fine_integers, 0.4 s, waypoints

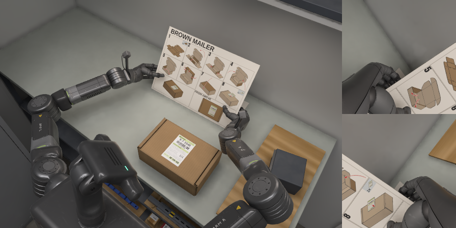R 726 -45 938, 57 79 -25, 71 -62 -34, 49, tips 15 15 124, 21 79 126, 4 79 125, -12 79 122, -27 82 110. L 708 320 939, 63 -73 -25, -64 -68 35, 49, tips 15 -15 125, 21 -79 125, 4 -79 125, -12 -80 122, -28 -82 109. Base. Camera 0 -286 1832, 49 37 -79, 62 -79 1
72604,-4456,93810,-19361,-5829,-12464,4943,1518,1470,12406,2075,7885,12573,435,7940,12527,-1228,7946,12150,-2744,8245,10958,70757,31998,93925,19870,-4919,12928,4891,1489,-1507,12465,2122,-7891,12524,351,-7904,12522,-1241,-7960,12189,-2780,-8200,10929,0,0,0

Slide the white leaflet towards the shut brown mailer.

71441,-9262,95532,-19364,-5821,-12470,7978,1518,-44,12406,2075,9352,12524,435,9350,12525,-1228,9459,12151,-2745,9425,10729,69208,36713,95567,19857,-4933,12920,7946,1488,-40,12466,2122,-9358,12525,450,-9464,12522,-1242,-9527,12194,-2784,-9533,10682,1,0,0
